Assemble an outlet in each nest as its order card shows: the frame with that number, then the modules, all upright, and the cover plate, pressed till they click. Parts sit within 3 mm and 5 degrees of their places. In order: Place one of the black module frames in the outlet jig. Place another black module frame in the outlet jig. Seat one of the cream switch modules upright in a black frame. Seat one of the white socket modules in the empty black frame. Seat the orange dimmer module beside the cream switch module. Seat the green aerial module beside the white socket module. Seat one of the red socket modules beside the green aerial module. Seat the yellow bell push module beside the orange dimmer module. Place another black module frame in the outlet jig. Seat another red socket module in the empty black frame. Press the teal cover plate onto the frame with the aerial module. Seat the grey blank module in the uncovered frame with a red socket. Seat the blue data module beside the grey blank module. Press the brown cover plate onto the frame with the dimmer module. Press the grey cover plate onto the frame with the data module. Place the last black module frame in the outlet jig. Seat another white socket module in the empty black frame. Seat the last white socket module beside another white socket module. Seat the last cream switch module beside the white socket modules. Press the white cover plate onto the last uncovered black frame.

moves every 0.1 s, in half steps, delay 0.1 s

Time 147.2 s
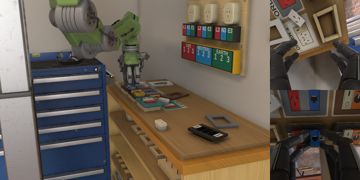C514 R492578599499600500530500405025t518479646i518520647m482520646r482479646e466518527 L492569648500600500400500509083t518549647i518450647m482450647r482549647e440534598

Ri500501500
Rt500501500
R499496498
R500486498m500501500
R500476498t500502500i500497500m500498500r500502500
R502480499t500504500i500495500m500496500r500504500
R504488499i500495500
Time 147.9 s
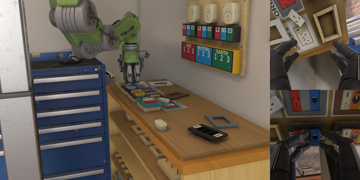C514 R492575599499600500531500405025t518480646i518521647m482520646r482480646e466517527 L492569648500600500400500509083t518549647i518450647m482450647r482549647e440534598

R508494500t500504500i500494499m500496500r500504500
R508496500500500498500t500504500i500494499m500496500r500504500
R508498500t500504500i500495500m500496500r500504500
R508498500t500504500i500496500m500495500r500504500
R508498502t500504500i500496500m500495500r500504500
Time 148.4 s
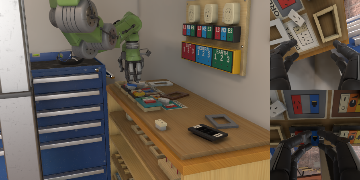C514 R495574600500600500531500405010t518486646i518512646m482514646r482485646e467516528 L492569648500600500400500509083t518549647i518450647m482450647r482549647e440534598

R508500500t500504500i500495500m500495500r500504500
R504502499t500504500m500495500r500504500
R500502498t500504500i500496500m500495500r500504500
R499506498t500504500i500496500m500495500r500505500
R499512498t500504500r500505500
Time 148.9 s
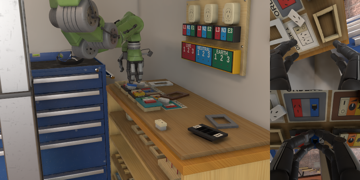C514 R496574601500600500530500405000t518492646i518507647m482508647r482491646e468516529 L492569648500600500400500509083t518549647i518450647m482450647r482549647e440534598

R499520498t500502500i500496499m500497499r500503499
R498528493t500504498i500493497m500494498r500505498
R496532491t500504498r500506498
R497536489i500493497m500494498r500506498
R497540487
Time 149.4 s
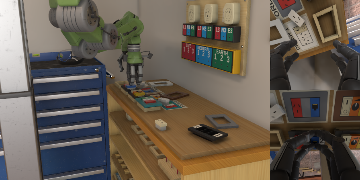C514 R496577601500600501531501405000t518493647i518506647m482505646r482492646e468517529 L491569648500600500400500509083t518549647i518450647m482450647r482549647e440534598

R497536489
R497536487497500497500
Ri500494497r500505499
Rt500503498m500495499
hold
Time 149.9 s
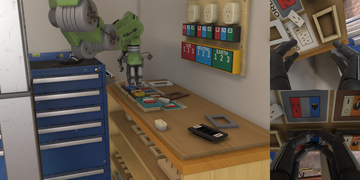C514 R496578601499600501530501405000t518493647i518506647m482505645r482493645e468517528 L491569648500600500400500509083t518549647i518450647m482450647r482549647e440534598

R497530489t500502499i500495498r500505500
R498508493t500492501i500507501m500507503r500493503
R501484496t500471502i500529502m500529504r500473504
R507476489499506498500t500461501i500543501m500544502r500459502
R514474477500512498500t500465499i500538499m500539500r500463500 L499496496
R526478453500520498500t500481498r500477498 L504496484502502500500
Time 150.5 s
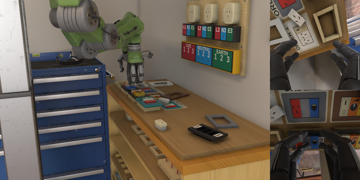C514 R497576600500600500529500404043t518468649i518527649m482527649r482472649e468517528 L492569648500600499400500509083t518549647i518450647m482450647r482549647e440534598

R541482434500530500500 L512496474502506500500
R559490411500540500500i500503499m500503499r500497499 L529496456500514500500
R573498396500548500500 L545498435500520500500
R579500388498554500500 L563500412500526500500
R582500384498556500500 L575500397500532500500
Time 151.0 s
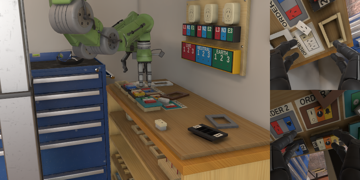C514 R510572581500600501498501400084t518450647i518550647m482550647r482450647e470520515 L498569639500600500402500518083t518549647i518450647m482450647r482549647e441534595

R582500384498556500500 L580498390498536500500
R580500384498554500500 L581496386499536498500
R580500384498554500500 L582498384499536498500
R582500384498556500500 L582498384499536498500
R582500384498556500500 L581500386498536500500
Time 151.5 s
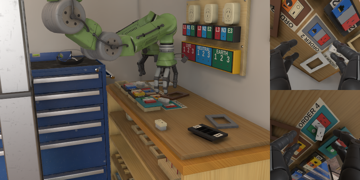C514 R532572550500600501449500414084t518450647i518550647m482550647r482450647e472522503 L519569610500600501413499548083t518549647i518450647m482450647r482549647e450533589

R582498384498556500500 L578502391498534500500
R582500382498556500500 L568508408499530498500
R582500384499556498500 L553512425499524498500
R579498388499554498500 L535512449499516498500
R576498393498552500500 L520506470499510498500
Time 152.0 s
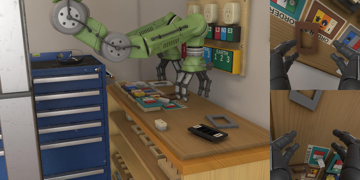C514 R554572519500600501413500451084t518450647i518550647m482550647r482450647e481522495 L539571584499600501430499572083t518549647i518450647m482450647r482549647e464528581

R564498408498544500500 L507502489
R551498426499536498500 L500500498
R535498451499524498500
R521498472499514498500
R509498488499508498500
